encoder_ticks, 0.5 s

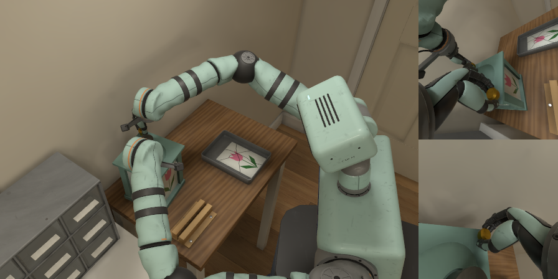R joints 119 47 -92 75 114 -115 139, 661 -178 197, 0 -1 -100, 63 -78 1, 24, tips 13 21 104, 20 57 105, 5 58 105. L joints 95 34 -46 83 111 -93 25, 572 -33 197, 0 1 -100, -39 92 1, 24, tips 11 -22 104, 21 -59 105, 5 -58 105. Torso joints 154. Base. Camera 282 552 990, 16 -67 -72, -97 -23 0
3404,2584,1004,2897,3342,737,3634,24,13,21,104,20,57,105,5,58,105,3128,2438,1524,2988,3308,994,2338,24,11,-22,104,21,-59,105,5,-58,105,154,0,0,2048

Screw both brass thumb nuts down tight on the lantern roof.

3213,2754,1268,3031,3184,1126,2752,32,12,17,104,20,62,105,5,61,105,3301,2443,1282,3089,3170,821,3298,34,13,-17,105,20,-64,106,5,-63,105,153,0,0,2048
